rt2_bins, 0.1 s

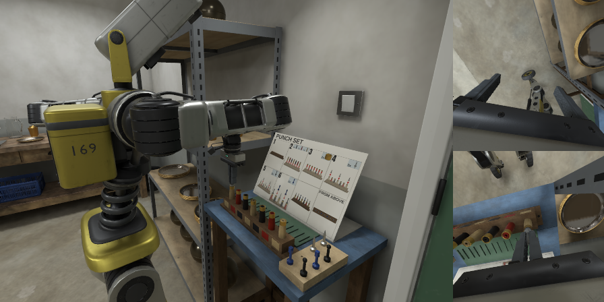R 410 57 119, 0 0 -100, 6 100 0, 6. L 119 470 144, 0 0 -100, 78 -63 0, 110. Base. Camera -79 -628 482, 54 80 -28, 83 -56 -2

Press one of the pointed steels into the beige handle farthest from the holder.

0 129 128 129 128 128 128 191 128 128 128 128 128 128 0 128 128 128
